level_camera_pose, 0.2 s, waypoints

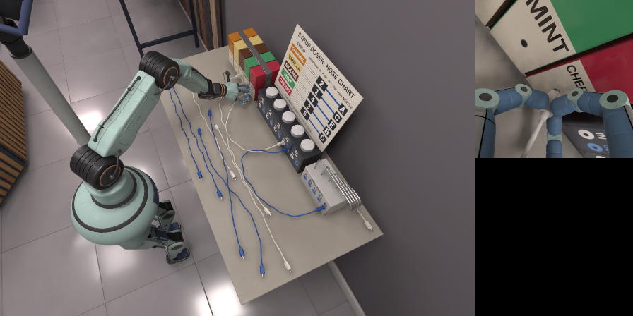R 52 1031 969, 81 47 35, 56 -44 -70, 9, tips 0 -15 132, 5 2 127, -14 9 133. Base. Camera 1086, 0 87 49, 100 1 0
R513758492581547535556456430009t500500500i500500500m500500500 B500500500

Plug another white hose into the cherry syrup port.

R512758492581547535556456430000t500504498i498499499m505496497
